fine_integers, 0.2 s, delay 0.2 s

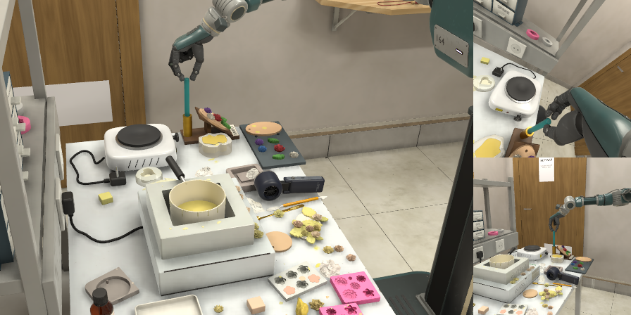R 633 -359 195, 5 4 -100, 96 -27 4, 14, tips 15 32 125, 24 59 125, 6 62 126, -10 43 56, -22 42 51. Base. Camera 896 1092 831, -23 -82 -52, -97 26 2
63271,-35924,19538,24958,19019,1001,1406,1474,3154,12471,2381,5914,12524,603,6205,12587,-989,4271,5640,-2187,4160,5130,0,0,0

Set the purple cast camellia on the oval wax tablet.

62337,-35557,22093,24966,19017,1004,2296,1484,2715,12464,2383,6547,12517,603,6505,12487,-989,4071,6340,-2185,4049,5726,-23,-13,1
